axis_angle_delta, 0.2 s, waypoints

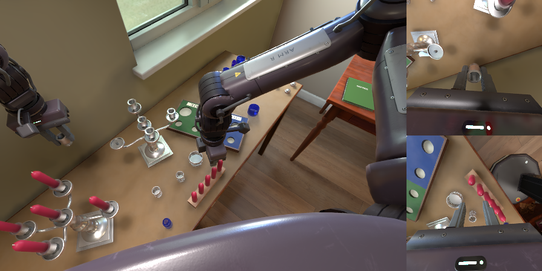R 399 -110 936, 1 0 -100, -100 -5 -1, 35. L 506 304 1038, 0 1 -100, -21 98 1, 25. Base. Camera 124 -16 1498, 54 -13 -83, -23 -97 0

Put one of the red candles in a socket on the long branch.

right position: -1.8 -0.9 -1.9; rotation: 0.00 0.03 1.00 11.6
left position: 2.1 -9.3 -3.3; rotation: -0.04 -0.01 1.00 8.0; gripper: 0.0
base: 0.1 0.0 0.0
